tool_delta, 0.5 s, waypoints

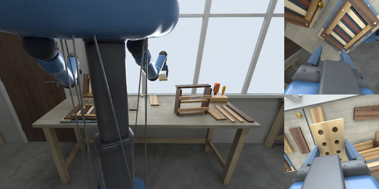R 210 343 1309, 5 99 12, 100 -5 0, 79. L -585 345 1135, -3 99 10, 46 11 -88, 63. Base. Camera 648, 0 38 92, 100 0 0

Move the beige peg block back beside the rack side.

R500498498500500500490 L497499501500500500500 B496485505
